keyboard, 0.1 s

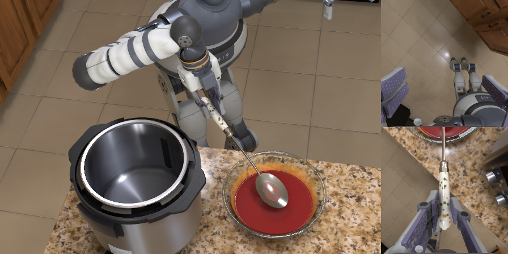R -30 1042 919, 18 98 -7, -85 12 -51, 20. L 327 986 1189, 0 100 0, -84 0 -54, 120. Camera 1200, -6 77 64, 100 8 0

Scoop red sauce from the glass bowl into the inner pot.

R> d4 f3 s6 i2 j2 x20
